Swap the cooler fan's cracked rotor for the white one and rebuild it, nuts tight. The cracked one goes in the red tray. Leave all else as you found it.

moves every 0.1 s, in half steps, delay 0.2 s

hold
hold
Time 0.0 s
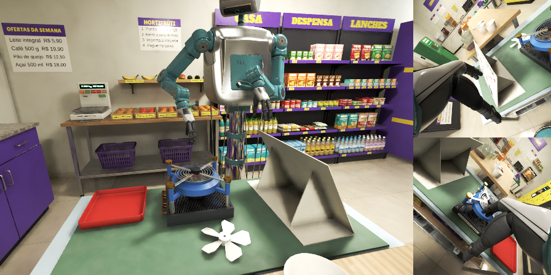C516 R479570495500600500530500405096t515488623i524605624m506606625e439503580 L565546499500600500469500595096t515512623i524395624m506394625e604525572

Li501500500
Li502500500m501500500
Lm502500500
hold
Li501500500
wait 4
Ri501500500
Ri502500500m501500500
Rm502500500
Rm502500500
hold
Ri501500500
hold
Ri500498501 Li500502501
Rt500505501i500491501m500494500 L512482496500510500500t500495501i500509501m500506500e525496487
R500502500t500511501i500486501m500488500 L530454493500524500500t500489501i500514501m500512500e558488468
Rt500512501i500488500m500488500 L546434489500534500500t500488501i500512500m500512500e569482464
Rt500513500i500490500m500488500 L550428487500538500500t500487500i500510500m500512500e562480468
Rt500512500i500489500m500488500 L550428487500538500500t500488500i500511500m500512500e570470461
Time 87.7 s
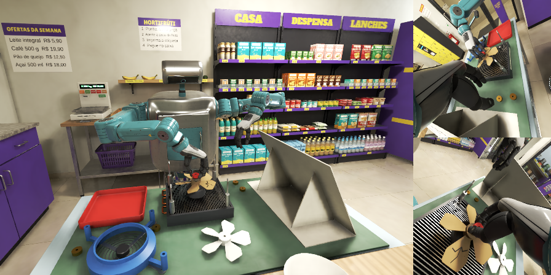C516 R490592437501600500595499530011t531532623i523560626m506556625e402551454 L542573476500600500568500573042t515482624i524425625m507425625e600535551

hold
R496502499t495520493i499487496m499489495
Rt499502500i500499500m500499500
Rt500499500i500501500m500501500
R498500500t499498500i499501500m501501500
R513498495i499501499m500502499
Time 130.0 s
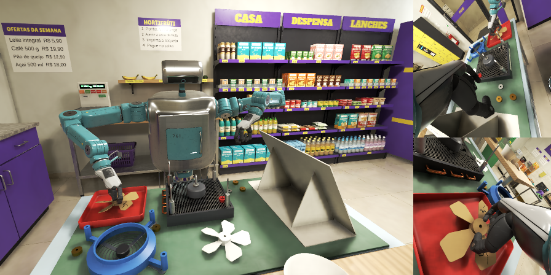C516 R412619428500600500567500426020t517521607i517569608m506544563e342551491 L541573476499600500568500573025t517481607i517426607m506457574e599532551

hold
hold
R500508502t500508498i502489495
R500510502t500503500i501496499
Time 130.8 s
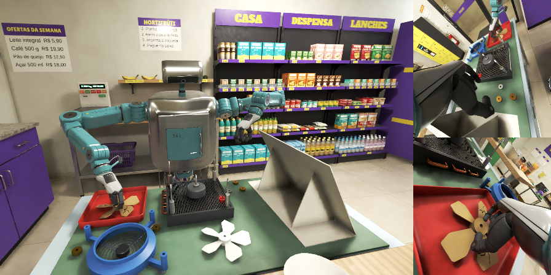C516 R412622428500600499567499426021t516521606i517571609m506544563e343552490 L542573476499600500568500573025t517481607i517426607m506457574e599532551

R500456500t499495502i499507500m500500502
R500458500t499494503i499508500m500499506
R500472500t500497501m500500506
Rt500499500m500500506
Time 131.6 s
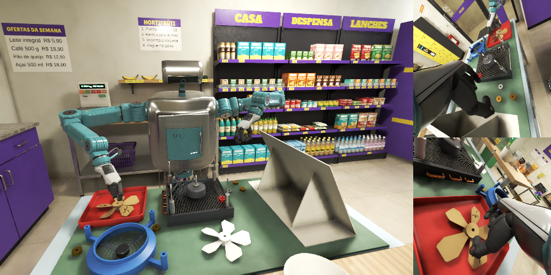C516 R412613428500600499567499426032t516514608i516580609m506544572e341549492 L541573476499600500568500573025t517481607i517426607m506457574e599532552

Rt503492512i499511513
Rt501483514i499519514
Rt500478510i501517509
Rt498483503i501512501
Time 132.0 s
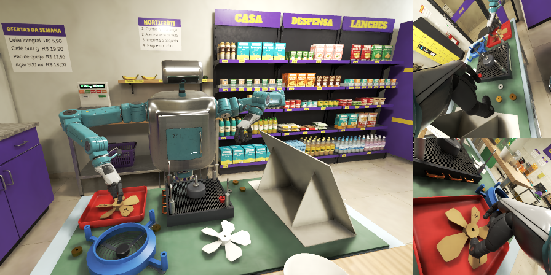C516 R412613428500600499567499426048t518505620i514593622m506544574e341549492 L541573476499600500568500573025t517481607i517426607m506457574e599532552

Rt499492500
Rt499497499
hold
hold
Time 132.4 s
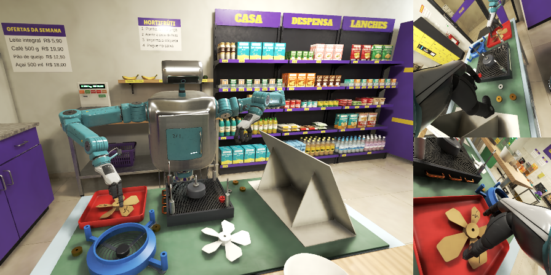C516 R412613428500600499567499426069t516489623i515602625m506544574e341549492 L541573476499600500568500573025t517481607i517426607m506457574e599532551

R500470500497496503500t500508501i500498500
R500436500494492507500t500513501i500492500
R502412500492490509500t500516501i500491500
R504402501492488509500t499514500i500493499
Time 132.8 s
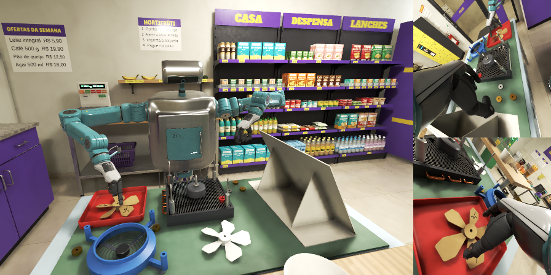C516 R412606428498600497569499428059t516496624i515597626m506544574e341548493 L541573476499600500568500573025t517481607i517426607m506457574e599532551

R512398501492484510500t500514500i500491499
R526402503490482510500t500513500i500489500
R550420505488482510500t500505500i500488500e522472464
R572440505487484512500t500503500i500495500
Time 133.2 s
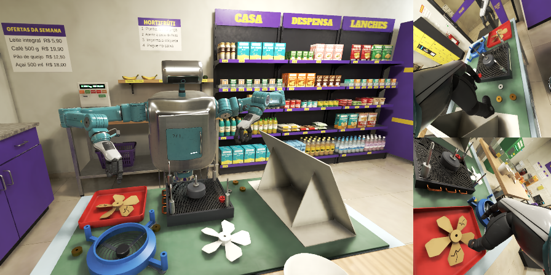C516 R414585428492599489577499436035t515514624i515584625m506544574e342544491 L541573476499600500568500573025t517481607i517426607m506457574e599532551

R591464505487484512500t500502500i500495500
R601486505486484509500i500496500
R605496506486486507500t500503500
R607500507488486508500t500505499i500494499
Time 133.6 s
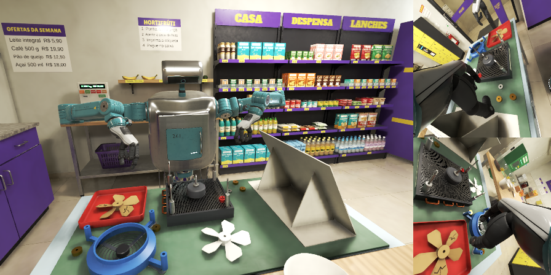C516 R432576429486597478584500446028t515517624i515576625m506544574e352539478 L542573476499600500568500573025t517481607i517426607m506457574e599532551

R605502506489486506500t500501500i500499500e581484438
R605502506489486506500i500501500e584482444
R605500506487486505500t500499500
R605502506487486505500
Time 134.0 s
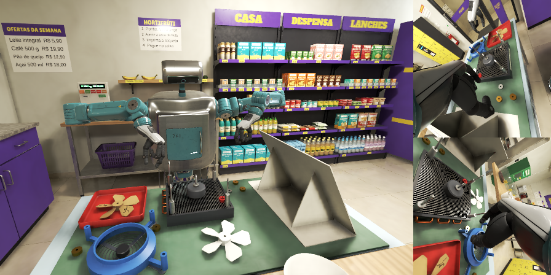C516 R455576430484593468589500455024t515519624i515573625m506544574e369536464 L541573476500600500568500573025t517481607i517426607m506457574e599532551

R603502508487486505500
R603502508487486505500
R605502506487486503500e599492478
R605502506487486503500e597490486
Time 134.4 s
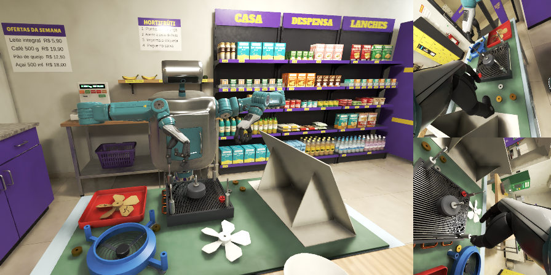C516 R477576432483589458593501464025t515519624i515574625m506544574e390535456 L541573476500600500568500573025t517481607i517426607m506457574e599532551

R603500506485484503500e593490493
R603502508485484503500
R599510507483484503500
R593524506483484503500
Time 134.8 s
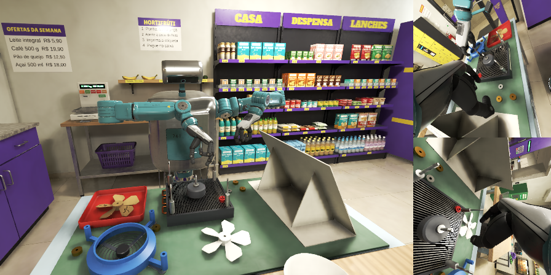C516 R500577433485584448597501474025t515519624i515574625m506544574e411533454 L541573476500600500568500573025t517481607i517426607m506457574e599532551

R571550505483484503500
R546572504485484501500
R520588502487486501500e515548499
R504590501489488502500e502548498
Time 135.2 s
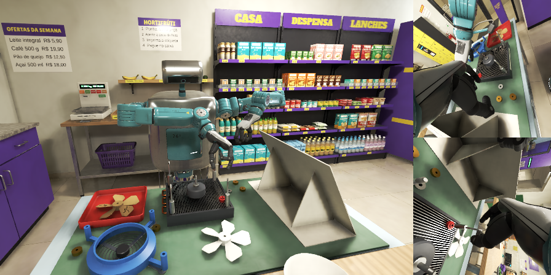C516 R516586434490577437599500485025t515519624i515574625m506544574e425539456 L542573476499600500568500573025t517481607i517426607m506457574e599532551

R500576502492490500500e496544499
R498556502494492499500e496534499
R498530502496496499500
R500510500
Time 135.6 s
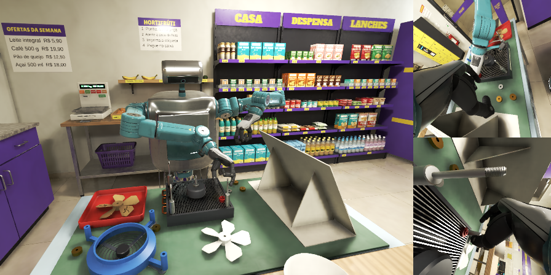C516 R516602434495572431600500492025t515519624i515574625m506544574e426548456 L541573476499600500568500573025t517481607i517426607m506457574e599532551

hold
hold
hold
R499516487
R498530473
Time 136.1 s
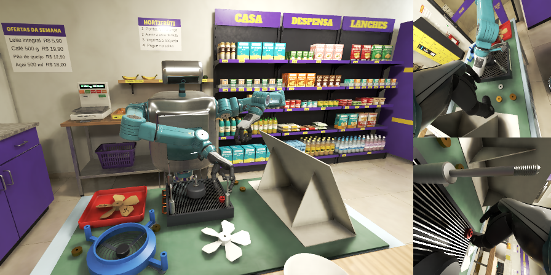C516 R517603434495572431600500493025t515519624i515574625m506544574e426549456 L541573476499600500568500573025t517481607i517426607m506457574e599532551

R496534469
R496530472500498500500
R496524479
R499516485
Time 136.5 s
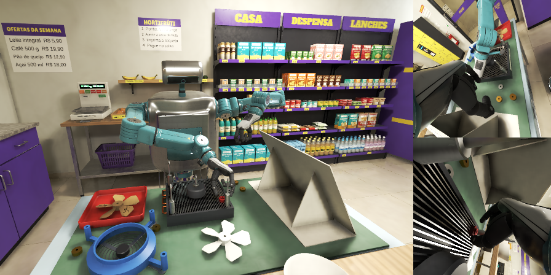C516 R516610428495572431600500493025t515519624i515574625m506544574e425553456 L542573476499600500568500573025t517481607i517426607m506457574e599532551

R500508492
R498506498t501500501
hold
Rt503500501
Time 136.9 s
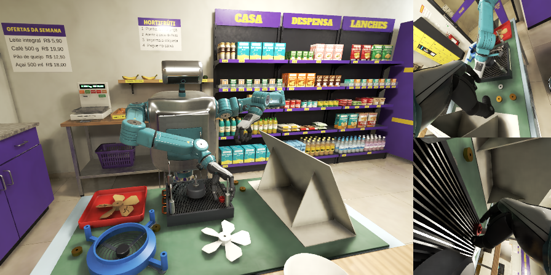C516 R516611426495572431600500494024t513519624i515574625m506544574e425554456 L541573476499600500568500573025t517481607i517426607m506457574e599532551

Rt503503500i500498500
Rt502505500i500496500
R500504498i500495500
Rt502505500i500501500
Rt502505500i500501500
Rt502505500
Rt502505500
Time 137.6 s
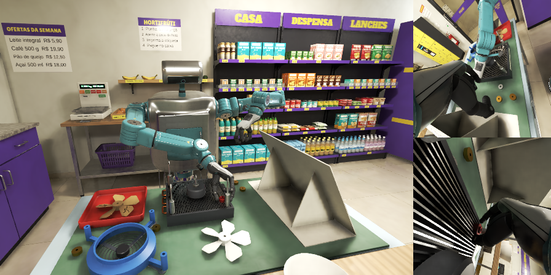C516 R516611426496572431600500494020t513523624i515574625m506544574e425554456 L541573476499600500568500573025t517481607i517426607m506457574e599532551

Rt503505500
Rt503506500
hold
Rt503506500
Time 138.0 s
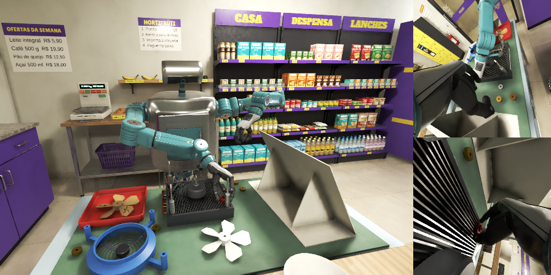C516 R516611426495572431600500494017t513527625i515574626m506544574e425554456 L541573476499600500568500573025t517481607i517426607m506457574e599532551

Rt503506500
Rt503506500
Rt503507500
Rt503507500
